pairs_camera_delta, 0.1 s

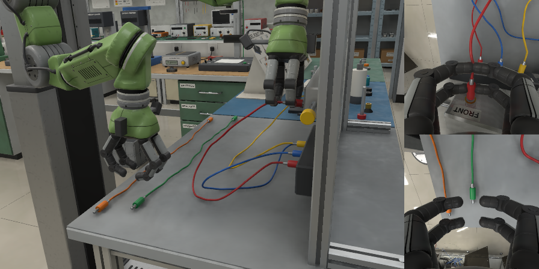R -134 83 752, -3 93 36, 91 17 -37, 22, tips 18 -19 131, 18 19 130, -18 19 130, -18 -19 130. L 149 -47 688, -6 99 10, 37 -7 92, 0, tips 18 6 129, 18 -4 129, -18 -11 129, -18 11 128. Base. Camera 395, -5 -94 -33

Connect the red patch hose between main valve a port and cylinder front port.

R: position x=+1 y=+0 z=+0 rotation rx=+0.0 ry=+0.0 rz=+0.1 grip=-1 thumb thumb_x=+0 thumb_y=+0 thumb_z=+0 index index_x=+0 index_y=+0 index_z=+0 middle middle_x=+0 middle_y=+0 middle_z=+0 ring ring_x=+0 ring_y=+0 ring_z=+0 | L: position x=+12 y=-1 z=-2 rotation rx=-0.2 ry=+0.0 rz=-0.3 thumb thumb_x=+0 thumb_y=-17 thumb_z=-13 index index_x=+0 index_y=+24 index_z=-22 middle middle_x=+0 middle_y=+27 middle_z=-19 ring ring_x=+0 ring_y=-26 ring_z=-19 | base forward=+0 left=+0 turn_left=+0.0
